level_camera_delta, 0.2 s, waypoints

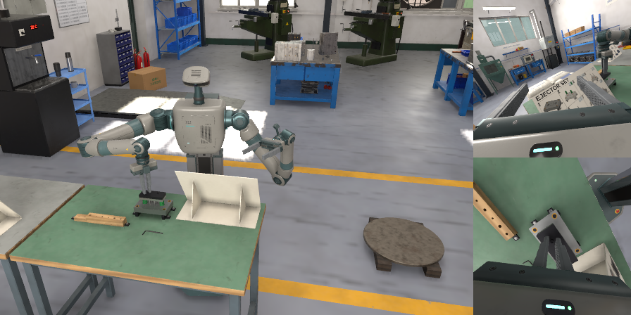R -479 1022 1708, 0 100 0, 82 0 58, 17. L 84 818 1717, -72 7 -69, -68 13 73, 128. Base. Camera 2002, 0 44 90, 100 1 0

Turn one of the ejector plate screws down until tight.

R500500499500460500499 L500500500500500500500 B500500500
